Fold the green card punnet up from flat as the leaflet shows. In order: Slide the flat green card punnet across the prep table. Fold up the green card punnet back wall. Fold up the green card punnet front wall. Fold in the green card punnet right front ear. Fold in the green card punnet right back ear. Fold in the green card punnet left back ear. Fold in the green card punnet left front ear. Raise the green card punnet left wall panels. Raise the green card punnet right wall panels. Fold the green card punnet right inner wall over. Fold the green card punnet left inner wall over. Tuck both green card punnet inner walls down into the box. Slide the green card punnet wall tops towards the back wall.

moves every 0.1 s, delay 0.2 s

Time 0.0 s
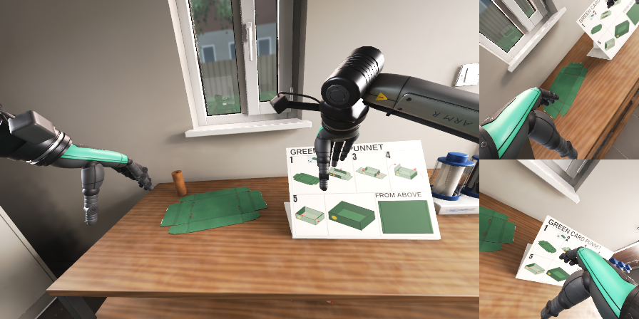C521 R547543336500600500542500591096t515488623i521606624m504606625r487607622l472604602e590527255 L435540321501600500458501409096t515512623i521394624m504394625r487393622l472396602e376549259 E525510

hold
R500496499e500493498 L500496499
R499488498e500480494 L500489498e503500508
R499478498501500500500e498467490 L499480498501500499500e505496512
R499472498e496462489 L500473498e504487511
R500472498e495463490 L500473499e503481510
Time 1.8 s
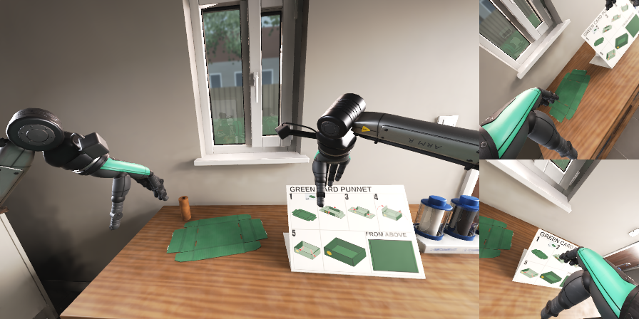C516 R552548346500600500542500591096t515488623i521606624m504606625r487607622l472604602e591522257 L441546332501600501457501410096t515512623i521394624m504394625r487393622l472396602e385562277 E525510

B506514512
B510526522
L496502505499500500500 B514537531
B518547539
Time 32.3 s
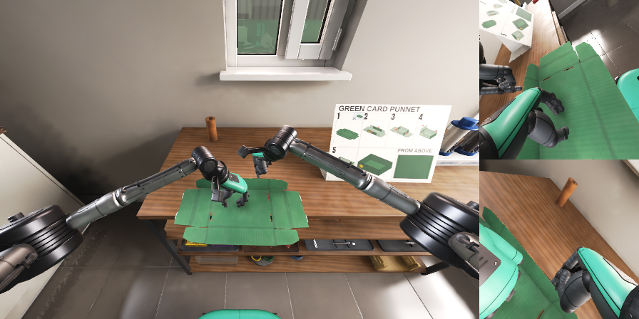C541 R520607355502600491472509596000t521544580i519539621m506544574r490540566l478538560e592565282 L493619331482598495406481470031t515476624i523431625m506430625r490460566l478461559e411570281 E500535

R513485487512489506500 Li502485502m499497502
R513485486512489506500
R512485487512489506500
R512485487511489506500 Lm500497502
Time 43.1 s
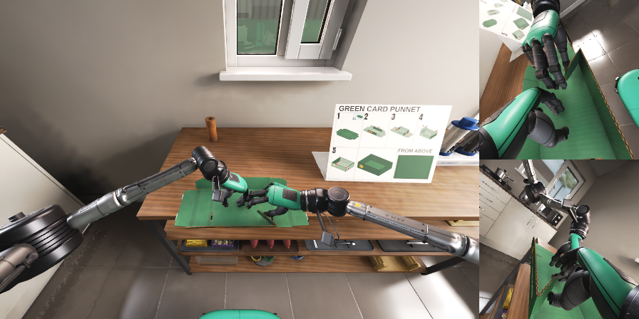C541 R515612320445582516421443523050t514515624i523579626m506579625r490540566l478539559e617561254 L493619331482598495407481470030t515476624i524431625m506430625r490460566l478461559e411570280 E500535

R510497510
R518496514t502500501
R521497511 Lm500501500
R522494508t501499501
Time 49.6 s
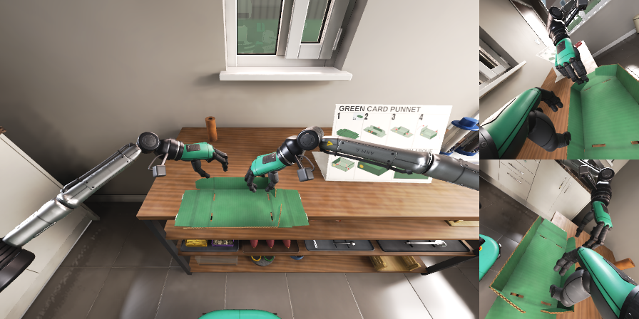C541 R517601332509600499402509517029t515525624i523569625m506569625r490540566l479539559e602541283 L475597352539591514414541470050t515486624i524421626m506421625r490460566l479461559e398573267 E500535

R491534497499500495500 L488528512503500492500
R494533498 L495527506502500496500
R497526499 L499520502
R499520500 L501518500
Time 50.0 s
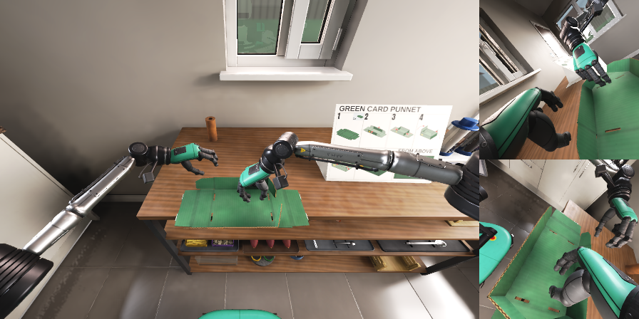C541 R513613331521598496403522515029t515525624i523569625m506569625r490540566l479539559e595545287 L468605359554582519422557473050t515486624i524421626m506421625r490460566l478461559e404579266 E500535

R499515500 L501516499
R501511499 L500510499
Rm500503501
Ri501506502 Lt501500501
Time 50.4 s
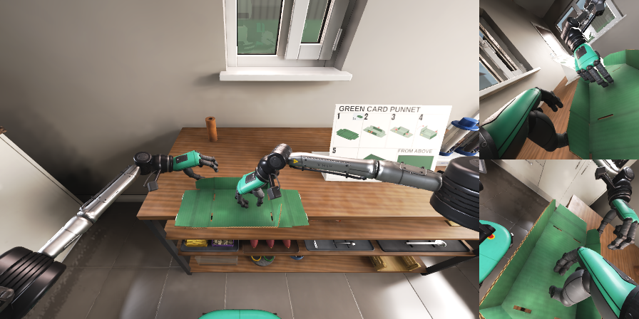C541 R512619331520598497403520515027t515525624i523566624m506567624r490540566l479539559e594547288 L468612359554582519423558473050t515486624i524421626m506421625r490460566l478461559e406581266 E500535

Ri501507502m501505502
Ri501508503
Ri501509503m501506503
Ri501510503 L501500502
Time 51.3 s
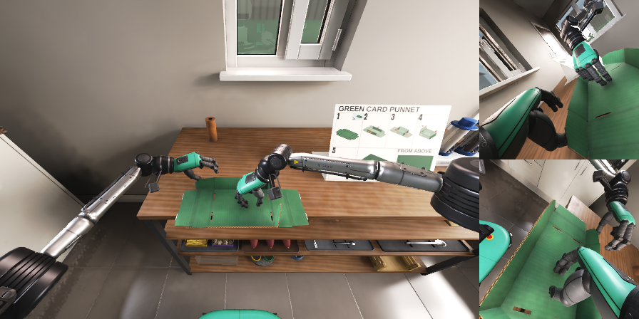C541 R512619331519598498403519515027t515525624i523566624m506568625r490540566l479539559e594547288 L468613359554582519423557473050t515486624i524421626m506421625r490460566l479461559e406581266 E500535

Rm500507503 L498499495e492498495
Ri502515503 L496496485e484498485
Ri502516502m500507502 L498495477e482499479
Rm500507502 L502496476t500500501e484500479
Ri502517502m500507502 L508498478
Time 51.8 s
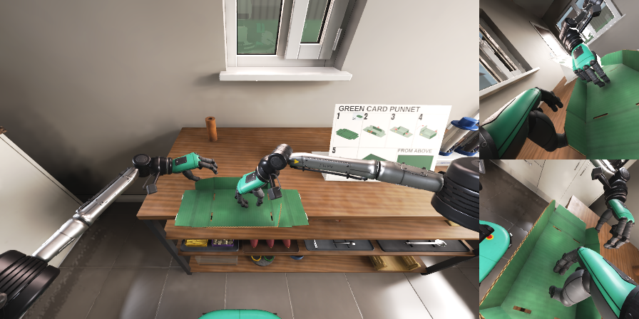C541 R512619331519598498403519515028t515525624i523566625m506569625r490540566l479539559e594547288 L467611355554582519422557473050t515486624i524421626m506421625r490460566l478461559e401580261 E500535

Ri502517502 L512500481t501500501
Ri502518502 L516500484
Rm500507503 L518501487499500499500
Ri502519502 L520501492
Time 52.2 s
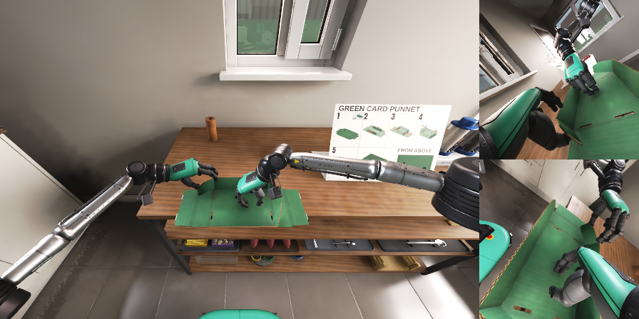C541 R512619331519598498403519515028t515524624i523566625m506569625r490540566l479539559e594547288 L470610346554582520422557473050t514486625i524421626m506421625r490460566l478461559e397580256 E500535

L522501497
Ri502520502 L522501502t502499500
L521502506t502499499
Ri503520502 L518503509
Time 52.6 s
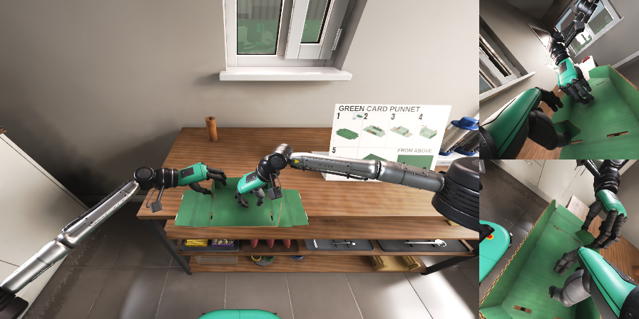C541 R512619331519598498403520515029t515524625i523567625m506569625r490540566l479539559e594547288 L480610342554582519423557473051t514486625i524421626m506421625r490460566l478461559e399582256 E500535

Ri503521502m501507503 L515503512
L511503511
Ri503522502 L506503509
L498501501
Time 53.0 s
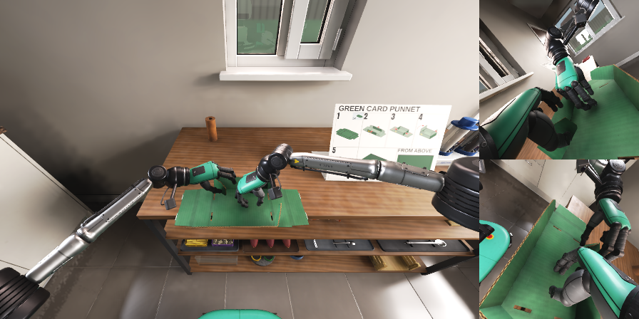C541 R512619331519598498403520515029t515524625i523567625m506569625r490540566l479539559e594547288 L487611345554582519423557473051t516486624i524421626m506421625r490460566l478461559e403584259 E500535

R501512499i503522501 L488498492e487494491
Ri503523501 L481497489t499499500
Ri502523501m500506502 L478498491
L477494493500501500500
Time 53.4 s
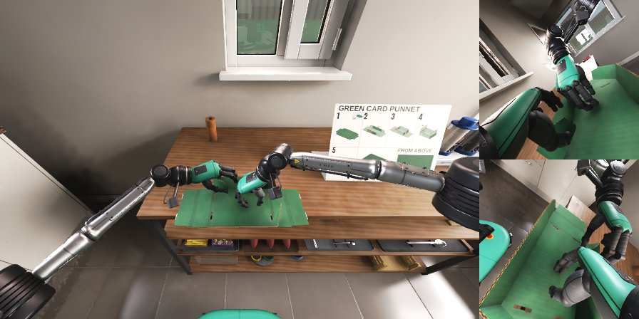C541 R512619331519598498403519515029t515524625i524568625m507570625r490540566l479539559e594547288 L485611344554582519423557473050t516486624i524421626m506421625r490460566l478461559e400583258 E500535

L478484493500502500500t499500501
L480479483499502500500
L481481469499502500500
Ri503523501m500506502 L483486458
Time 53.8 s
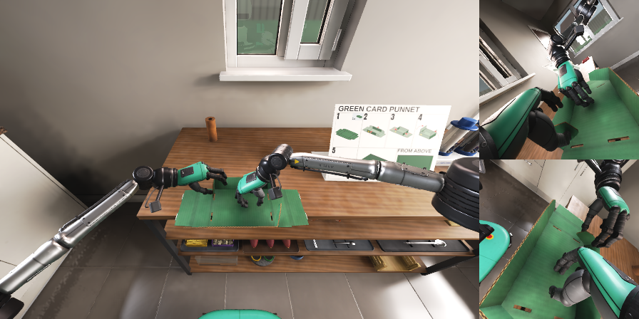C541 R512619331519598498403519515030t515524625i524568625m507570625r490540566l479539559e594547288 L476606340554582519422558474050t515485624i524421626m506421625r490460566l478461559e393579252 E500535

L486490453499500500500e470472461
L492496451499499500500e472468460
Ri503523501 L496503451499498499500e478468461
Ri503524501 L498512459499498499500e487478468
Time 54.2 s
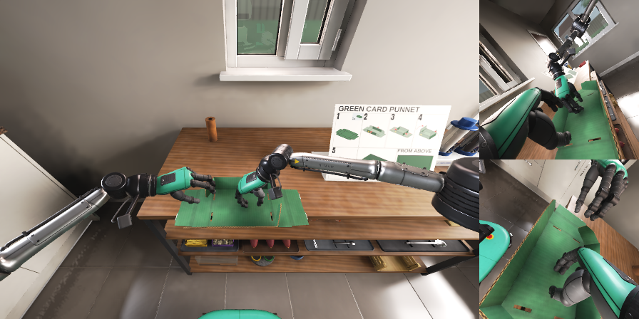C541 R512619332519598498403519515030t515524625i524569625m506570625r490540566l479539559e594547288 L470600324554582518422557475050t515485625i524421626m506421625r490460566l478461559e384571240 E500535

Rm499505503 L499519474e496492479
L500525488e503507488
L500528497e508516494
L498522507e508517500
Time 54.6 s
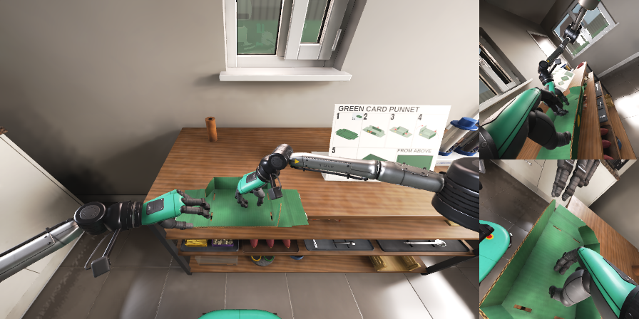C541 R512619332519598498403519515031t515524625i524570625m506570625r490540566l479539559e594547288 L469605306554582519423557473050t515485625i524421626m506421625r490460566l479461559e378563226 E500535

Rm500505502 L496507517e505511509
L498498523
L502497525
Ri503522502 L506498525t500500499
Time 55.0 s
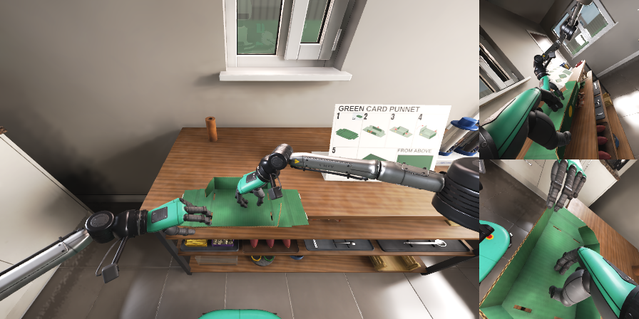C541 R512618331519598498403519515030t515524625i524570625m506570626r490540566l479539559e595547288 L468611309554582519423557473050t515485625i524421626m506421625r490460566l479461559e381569229 E500535

L510499524t499500499
L515500521t499500499
Ri503522501 L518501517
Rm500504501 L520501512t498500500
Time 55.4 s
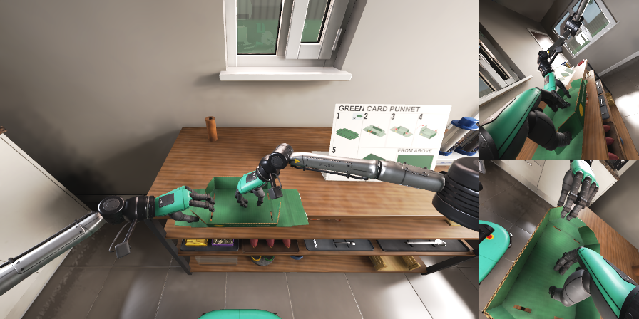C541 R512618331519598498403519515030t515524625i524570626m506570626r490540566l479539559e595547288 L472610319554582519423557472050t516486624i524421626m506421625r490460566l479461559e385574237 E500535

L521500507
L521501502t499499500
Ri503522501 L520502498
Rm500503501 L518502495t500498500e503501504
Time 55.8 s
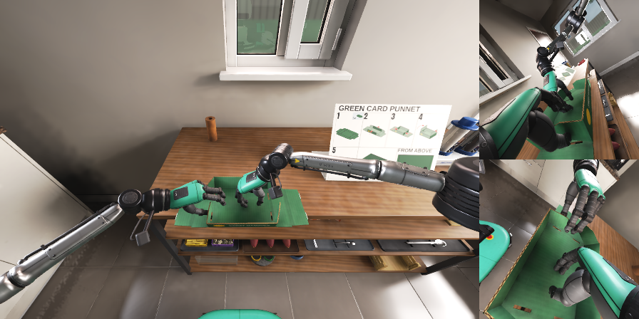C541 R512618331519598498403519515030t515524625i524569626m506570626r490540566l479539559e595547288 L480610323554582519423557472052t514487624i524421626m506421625r490460566l479461559e389578242 E500535

L516503493t500497500e501500502
L511504493
L507503494t501498501
L498500501
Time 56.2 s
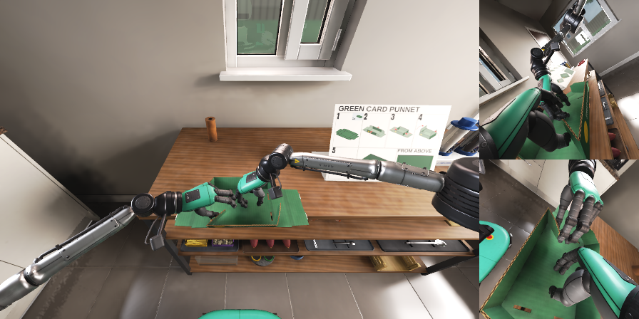C541 R512619332519598498403519515030t515524625i524569626m506570626r490540566l479539559e594547288 L488612320554582519423557472050t514486624i524421626m506421625r490460566l479461559e390579243 E500535

Ri502521501m501503500 L488498510
Rm501502500 L481498514500500500500t502499500
L478498512t502498500i500501500m500501500
L477496507500500499500t501498500
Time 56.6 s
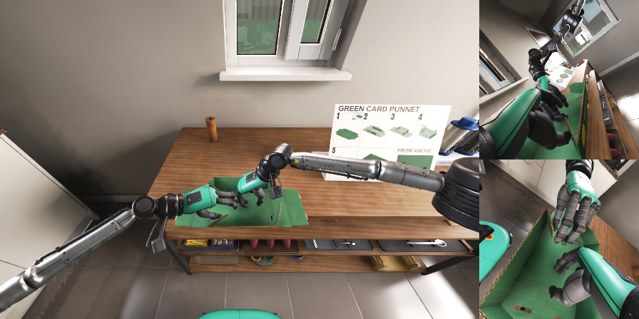C541 R512619331519598498403519515031t515524625i524569626m506571626r490540566l479539559e594547288 L486611321554582519423557472049t514484625i524421626m506421625r490460566l479461559e389578243 E500535

Ri502522501 L477491503501500497500t500493499i500504500m500504500r500500499l500500499
Rm500501501 L474489501501499496500t500487497i500507499m500507498r500500497l501500497
L469491499501499496500t501484497i499508499m500508498
Rm500500501 L464495496501499496500t500505500i500499500m500499500r500500502l500500501e490489479
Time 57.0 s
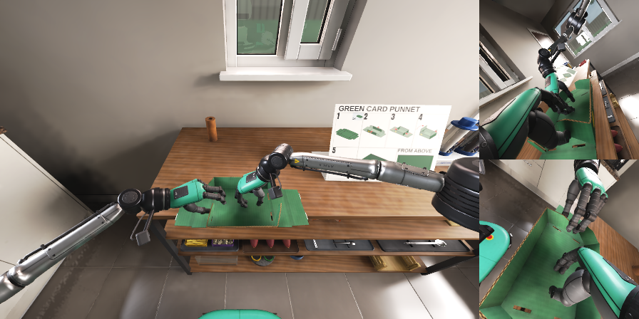C541 R512619331519598497403519515030t515524625i524569626m507571625r490540566l479539559e594547288 L477608323555581520424559473045t515482625i524422626m506422625r490460566l478461559e387576240 E500535

L460498495501498496500i500497501r500500502l500500502e491489477
Rm499500500 L457500494501498496500r500500502e493490476
L456501494501498496500m500499501r500500501l500500501e495492478
Rm500499500 L467501496
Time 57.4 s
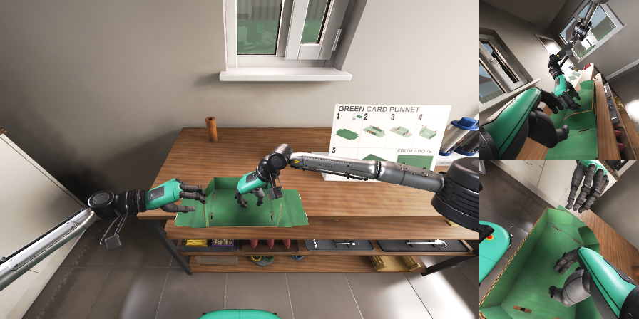C541 R512619331519598498403519515030t515524625i524569625m507570626r490540566l479539559e594547288 L461605320560576524429564473040t515480624i523425626m506424625r490460565l479461559e383571228 E500535

L484502499
Ri503522501
hold
hold
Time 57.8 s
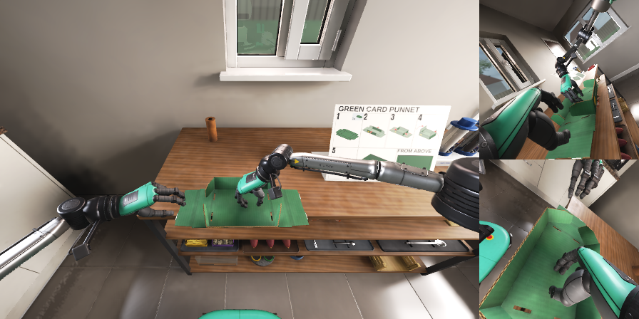C541 R512619331519598497403519515030t515524625i523569625m506570625r490540566l479539559e594547288 L450605318562574525431567473043t515482624i523425626m506424626r490460566l478461559e382570224 E500535

hold
hold
L499502502
Ri503522501
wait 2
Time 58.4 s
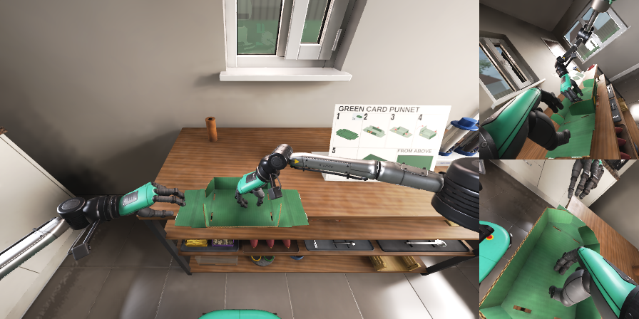C541 R512619331519598498403519515030t515524625i524569625m507569625r490540566l479539559e594547288 L450605318562575525431567472043t515482624i523425626m506424626r490460566l478461559e382570224 E500535

L491519500500502500500
Ri502522501m499500500 L483535499500504500500
L487539500500504500500
L498533502499503500500
L509522503499502502500e506508510
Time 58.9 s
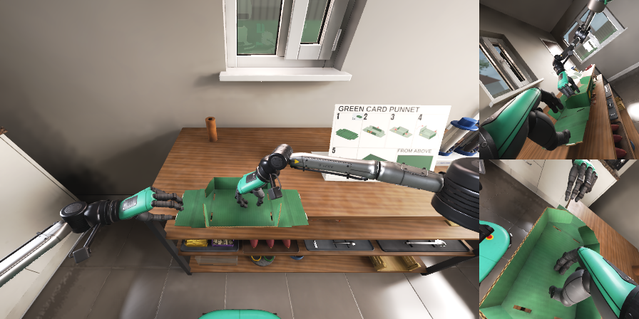C541 R512619332519598498403519515030t515524625i524570625m506569625r490540566l479539559e594547288 L446612318563574523430567474043t515482624i523425626m506424626r490460566l478461559e384573225 E500535

Ri503522502 L516512504499502504500e501502510
L520505505498502505500
Rm501501501 L521502505498502506500
L519500504497503510500
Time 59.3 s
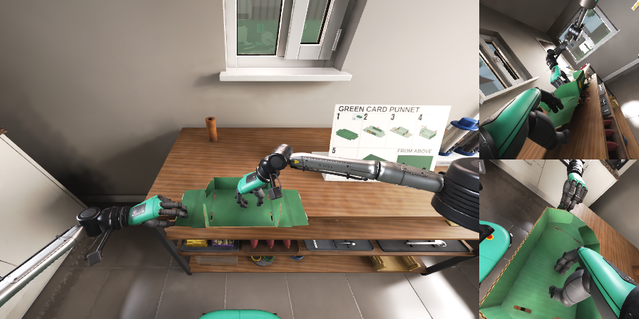C541 R512619331519598498403519515030t515524625i524570625m506569625r490540566l479539559e594547288 L450622318561577520427564477043t515482624i523425626m506424626r490460566l478461559e387578230 E500535

Ri502521502 L514500502496503514500t500500501
Rm500501500 L511499502495502516500
L509499502495502518500i500504500m500503500
Ri502521502m500501500 L508499502495502519500t501492499i500504499m500504499
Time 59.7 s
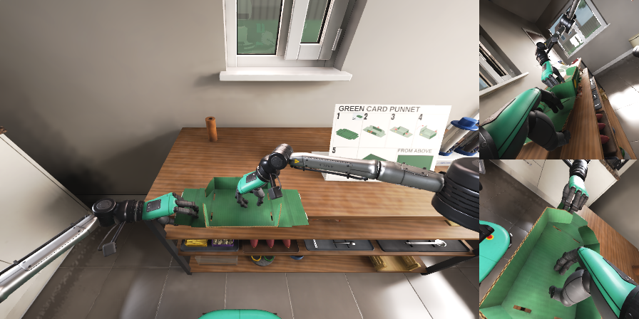C541 R512619331519598498403519515030t515524625i524569625m506569625r490540566l479539559e594547288 L456623319551585515418553477044t515483624i523425626m506424626r490460566l478461559e386575234 E500535

Ri502521502 L507498501495501519500t501478496i499510498m500509497r500500497l501500498
Ri502521502 L507498501495501519500t502467491i499514496m500514495
L506498502495501519500t502471491m500513496r500500497l501499497
L505498503495501519500t501484496i499512498m500508499r500500497
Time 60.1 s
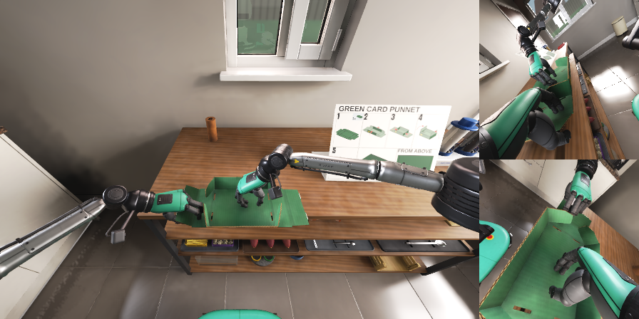C541 R512619331519598497403519515030t515524625i523569625m506569625r490540566l479539559e595547288 L458622319524597507406525476029t516474623i523429625m506430624r490460565l479461558e383568244 E500535

Ri503520502 L504498503495501520500i499510498m500504500r500500497l501500498
L505499503495501520500t501487495i499509498r500500497l500500498
L506499503495501520500t501488496i500508499m500503500r500500497l500500498
Ri503521502 L506499503495501520500t500493498i500503501m500500501l500500498
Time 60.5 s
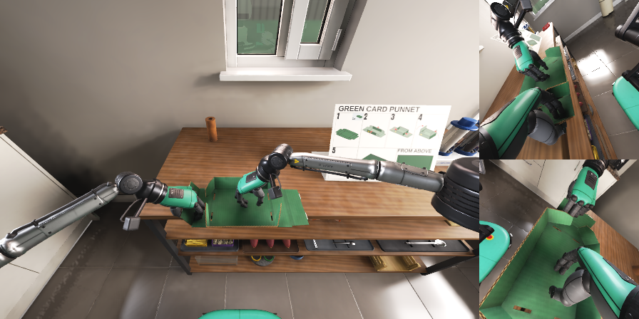C541 R512619332519598498403519515030t515524625i523569625m506570625r490540566l479539559e594547288 L459620319497600500403497476008t516464622i522439623m506441621r490460561l479460556e386568253 E500535

L507499504496501520500t500492498m500500501r500499497l500499498
L508499504496501520500t502481493i499504499m500505499
Ri503522501 L507498504495501518500t503474488i499507497m499509496l500499498
L506498503497500511500r499499499
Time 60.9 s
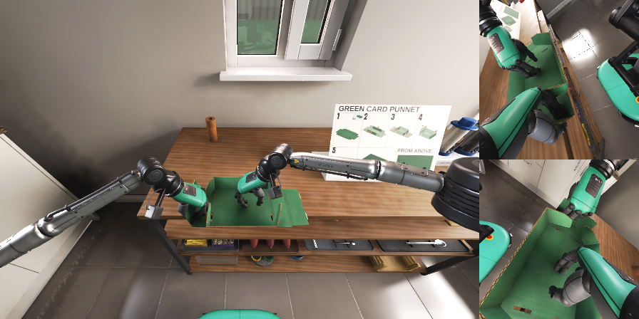C541 R512619332519598498403519515030t515524625i524569626m506570625r490540566l479539559e594547288 L460619319470595494407469478005t516464622i522446622m506442622r490459558l479460553e394571264 E500535

L504498503499500503500t503472487i499507498m499511496r499499499l500499499
L503498503499500499500i500505499r499499499
L503497503499500498500t503471486
L503497503m500510495
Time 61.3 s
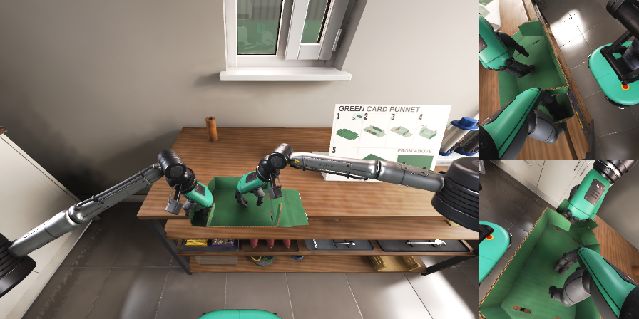C541 R512619332519598498403519515030t515524625i524569626m506570625r490540566l479539559e595547288 L461618319458590491412457480001t516463622i521450621m505444622r490457557l478459551e397571268 E500535

Ri503522501 L502497503500499498500
hold
hold
Ri503522501
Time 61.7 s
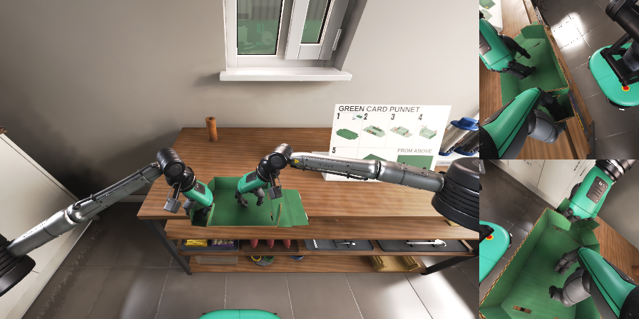C541 R512619332519598498403519515030t515524625i524569626m506570625r490540566l479539559e595547288 L462617319459591492411459480000t516463622i522451621m505445622r490457557l478458551e397571268 E500535

hold
R502512499i503523501 L503499502
L506494502
L509488502m500510494
L512486502
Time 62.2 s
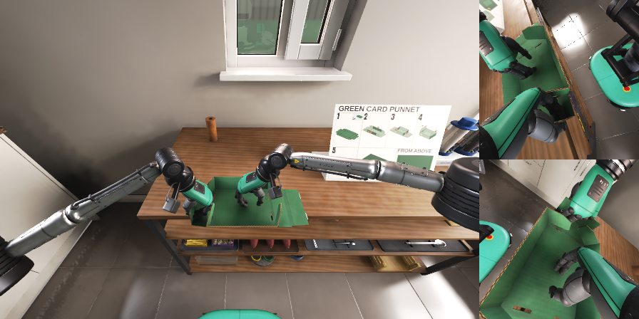C541 R512619332519598497403519515030t515524625i524569625m506570625r490540566l479539559e595547288 L462616319460591492411459480000t516463622i522451621m506445622r490456557l478458551e397571268 E500535

L513487503t503478491i499503499m499507496
L513489503500500496500t501492498i500501500m499502500
L512492503501499491500t500501500i500499500m500499501
L510495504502499487500i500498500m500497501
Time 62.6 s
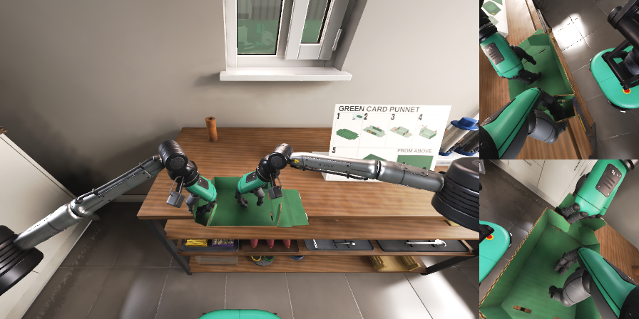C541 R512619332519598498403519515030t515524625i524569625m506570625r490540566l479539559e594547288 L467610319461592492410460480001t516464623i522451621m506446622r490456557l478458551e399571271 E500535

L508496504502499484500t500500499i500497500m500496501
L506496504503499482500t499498498i501497500m500496500
L505495504504499481500t499500499i501493502m500493501r500500502l500501501
L504494505504499481500t498505500i501485503m500487502r501503503l500500503
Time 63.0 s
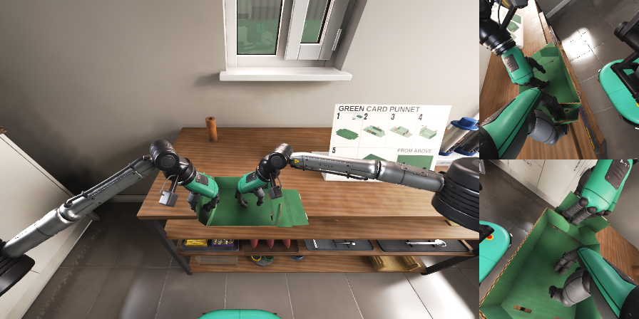C541 R512619332519598497403519515030t515524625i524569625m506570625r490540566l479539559e594547288 L470608320478597495405477478010t517471624i522449621m506443623r490457556l478458551e397571268 E500535

L503493505503500481500t498505500i501485503m500488502r501503504l501502505
L503492505503500481500i500488502r500501504l500501503
L503492506504500482500t499501500i500493501m500497501r500501503l501502504
L504492507504500482500r500500502
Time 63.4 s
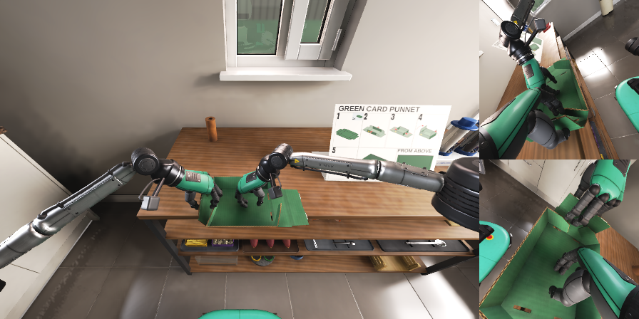C541 R512619331519598497403519515030t515524625i524569625m506570625r490540566l479539559e594547288 L473605322508600502403508476035t515481624i524432625m506430625r490460561l478460555e391572257 E500535

L505493509504500482500t499497499m500499500r500500502l501501503e498505489
L507494511503500483500t500496499r500500502e502508492
L509495511503501483500t500495499r500500502e507512494
L512497511503502484500t500495500r500500502l500500501
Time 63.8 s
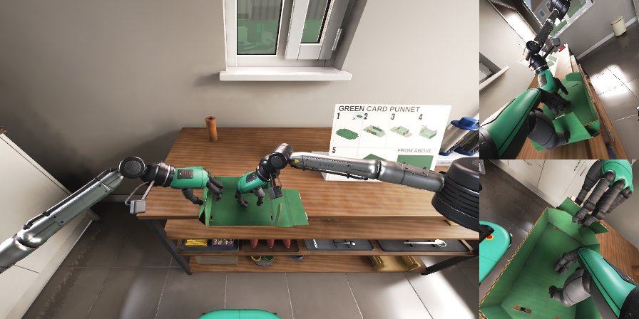C541 R512618331519598497403519515030t515524625i524569625m506570625r490540566l479539559e594547288 L476601324529595507407530477038t514482624i523429625m506429625r490460563l479461558e389573253 E500535

L513497512503503486500t500495500
L504492509501502495500t500495500
R502511499 L495484506499501504500t500496500
R502503498 L493477504498500511500
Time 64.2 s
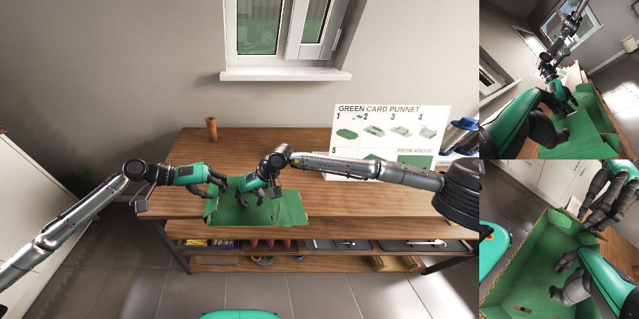C541 R512619331519598497403519515030t515524625i524569625m506570625r490540566l479539559e594547288 L480598329548587510415549482034t515478624i523429625m506428625r490460565l479461560e394579253 E500535

R503493497499501498500t500497500i502525500m500502500 L497475504497499514500t500497500i500502500m500502500
R502483497500503500500t500493500i502527498m500506500 L503479504496498517500t501498500i500501500m500501500
R504473499501504503500t500494500i500509498m500506500 L508485502496497519500t501493499i500504500m500504500r500500498l500499498
R507465499502505508500i498487500 L512494500496497519500t500501500i500501500m500501500r500500501l500499500
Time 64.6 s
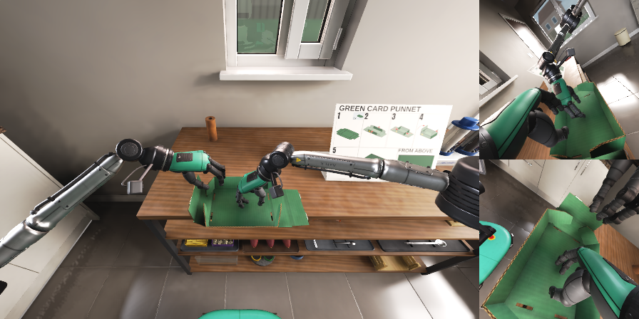C542 R513615330519598496403520517046t515522625i526593626m506572625r490540566l479539559e596545286 L479589329531595506407531479030t515475624i523430625m506430625r490460566l479461560e393572260 E500535

R510462500503506513500i498481501 L515501500496497519500t500498500i500501500m500501500r500500501
R514467499504506516500i499484500 L517505501495497519500t500504501l500500501
R518476496504505517500 L517507501495496518500i500499500
R521487493504504518500i500497500 L516510501496497517500
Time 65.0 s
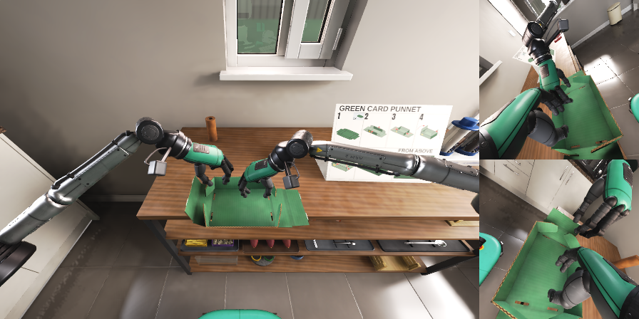C541 R516601330503600500403503525044t515518624i524579626m506576625r490540566l479539559e607542278 L484588330503600500404503474027t515473624i523431625m506431625r490460566l478460560e400568273 E500535

R523495489504503519500 L515514500497498516500t500501500
R525499487505503519500 L512526500498498511500
R525500488505503519500 L510539500498499506500
R525501488505503519500 L507547500
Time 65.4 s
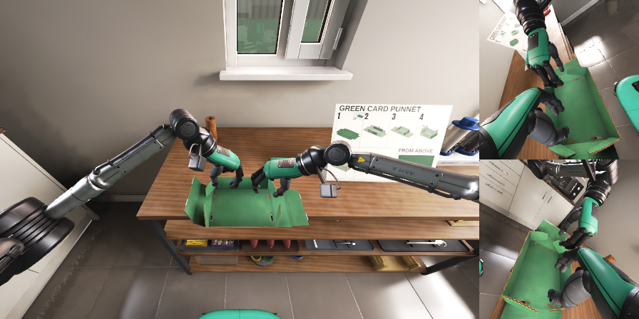C541 R524597326476597508408475529043t515518625i524576626m506576625r490540566l479539559e619544261 L489595330482598494406481470030t515475624i523431625m506431625r490460566l478461560e409566282 E500535

R527503488505503518500 L505547500500500500500
R534509488506503517500 L503539499
R541514488506503517500 L502529499
R547519488505503516500 L501521500
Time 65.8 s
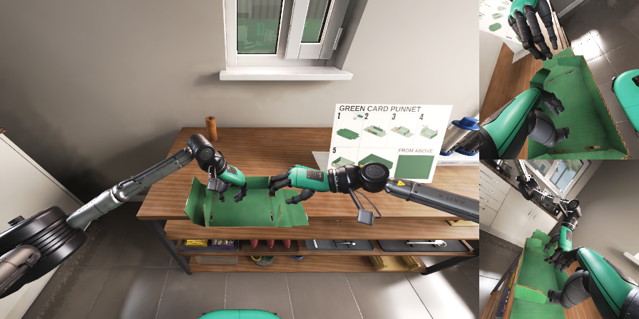C542 R536597321453587517418450530043t515518625i524576626m506576625r490540566l479539559e626544244 L491614330480598493407478470030t515475624i523430625m506431625r490460566l478461560e412573279 E500535

R547519489505502515500 L501517500
R531513494504502510500 L500510500
R512506499 Lm501499501
Li501496502m501497501
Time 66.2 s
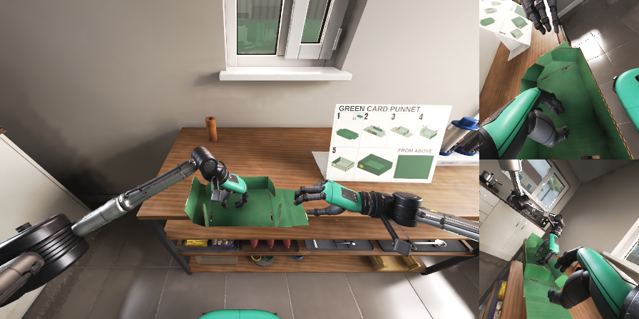C541 R552604317438575525431434528043t515518625i524576626m506576625r490540566l479539559e627541237 L492620330481598494407480470027t515475624i523434624m506433624r490460566l478461560e412575278 E500535

Li501495502m501497502
R501503500500499500500 Li501494502m500496502
R509518500500497500500 L497509499
R516534500500494500500 L497511500i501493502m500496502
